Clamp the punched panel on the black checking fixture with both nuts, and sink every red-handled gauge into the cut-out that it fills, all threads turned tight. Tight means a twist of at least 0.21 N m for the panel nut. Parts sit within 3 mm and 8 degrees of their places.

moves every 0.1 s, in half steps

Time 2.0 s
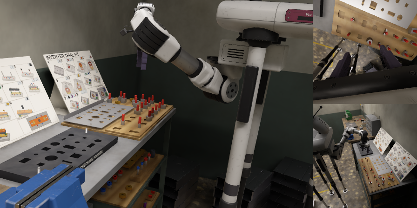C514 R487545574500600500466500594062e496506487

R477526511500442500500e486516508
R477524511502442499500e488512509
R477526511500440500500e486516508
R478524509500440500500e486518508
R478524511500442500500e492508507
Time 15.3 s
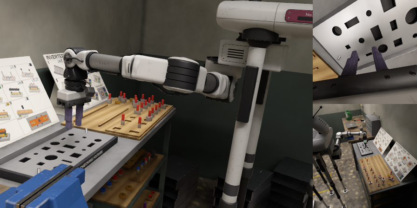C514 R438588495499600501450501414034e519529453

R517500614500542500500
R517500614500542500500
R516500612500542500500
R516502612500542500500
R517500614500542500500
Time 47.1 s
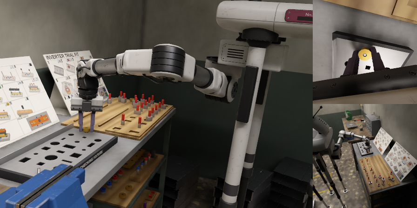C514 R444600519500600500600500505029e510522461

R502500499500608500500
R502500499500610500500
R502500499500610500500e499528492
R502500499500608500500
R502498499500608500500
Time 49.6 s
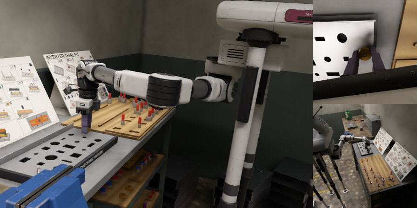C514 R444600519500600500510500599028e509541457

R502498499500586500500
R502498499500562500510
R502498499500534500500
hold
R502498499500502500500
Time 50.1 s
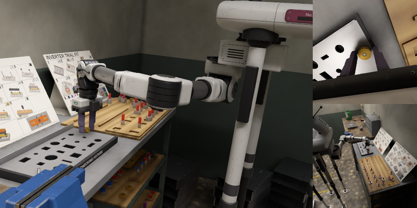C514 R444600519500600500556500583038e509542457

hold
hold
R500502500500456500500
R500500500502410499500
R500500500502392499500
R499500498499392498500
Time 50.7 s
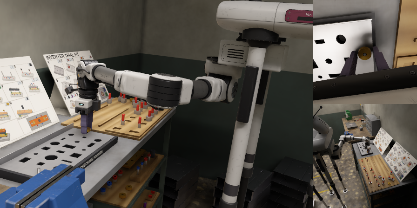C514 R444600519501600500508500600038e509541457

R500500500499392498500
R500500500500392500500
R500500500500392500500e500500500
R500500500500392500500
R498500501500390500500
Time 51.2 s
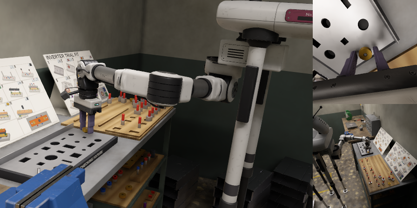C514 R444600519501600500421501562038e509540457

R500500500500390500500
R500500500499392498500
R500500500499392498500
R500500500500392500500
R500500500500392500500
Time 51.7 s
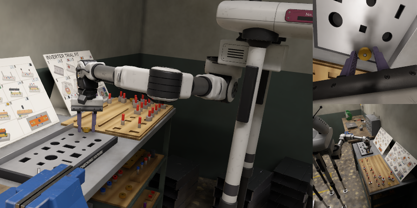C514 R444600519501600500405501467038e509536458

R500500500500392500500
R500500500500392500500
R500500500500392500500
R500500500499392498500e501488502
R500498500499390498500
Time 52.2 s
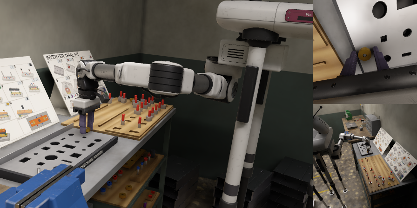C514 R444600519501600500475500403038e510533458

R500500500500390500500
R501500502498392501500
R502500499497392499500e498488505
R500500500500392500500
R500500500500392500500
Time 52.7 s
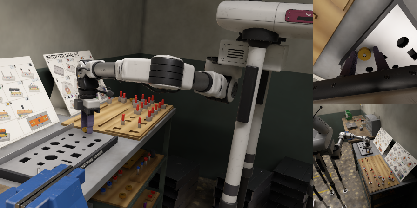C514 R444600519501600500568499427038e510529459

R500500500500392500500
R500500500500392500500
R500500500500392500500
R500500500499394498500
R501500502499414498500
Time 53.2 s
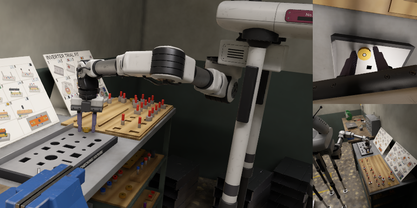C514 R444600519501600500599499516038e510523461

R498500501500438500500e501492502
R500500500500466500500
hold
hold
R500500500500500500462
hold
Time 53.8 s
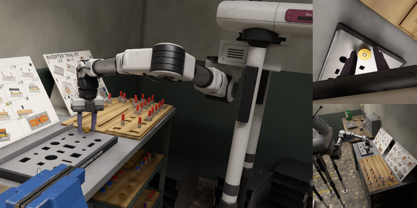C514 R444600519501600500590499544038e510521461

hold
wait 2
R501500502
hold
hold
R501500502500546500500
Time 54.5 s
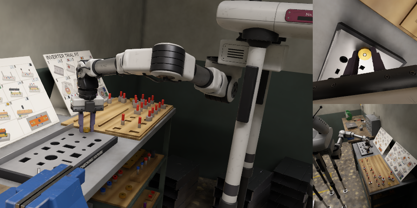C514 R444600519501600500590499544029e510521461

R501500502500592500500
R501500502500610500500
R501500502500612500500
R501500502502614499500
R503500501502614499500
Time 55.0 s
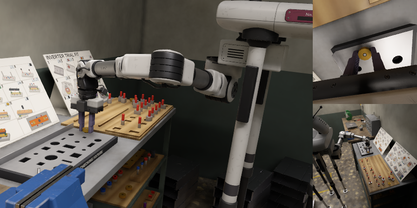C514 R444600519501600499589499455028e510526460

R503500501503612501500
R503500501503612501500
R503500501502614499500e500526494
R503500501502614499500
R503500501502612499500
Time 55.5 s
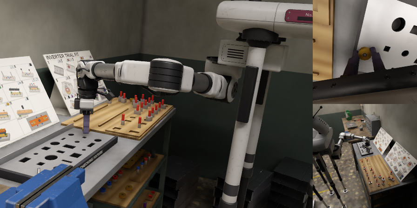C514 R444601519501600499519499402028e509532459

R503500501502612499500
R503500501502612499500
R502500499502614499500
R502500499502614499500
R502500499502612499500
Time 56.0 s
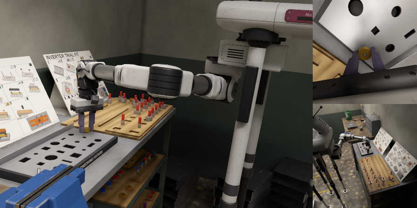C514 R444601519500600499419500441028e509535458

R502500499502612499500
R502500499502612499500
R502500499500610500500
R502500499500610500500
R502500499500612500500
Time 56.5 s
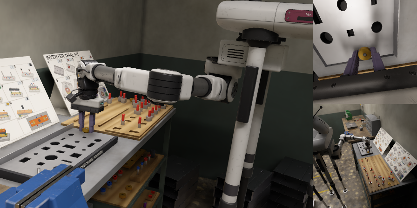C514 R444601520501600500407501537028e509538458

R501500497500608500500
R501500497500588500500
R499500498500564500500
R500500500500536500500
hold
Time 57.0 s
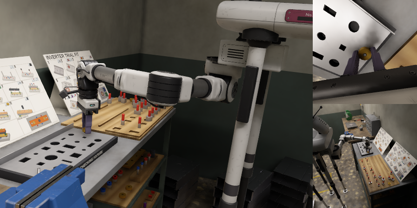C514 R444601519501600500453501588028e509540458

hold
hold
R499500498500532500500
R499498498500560500500
R499498498500548500500
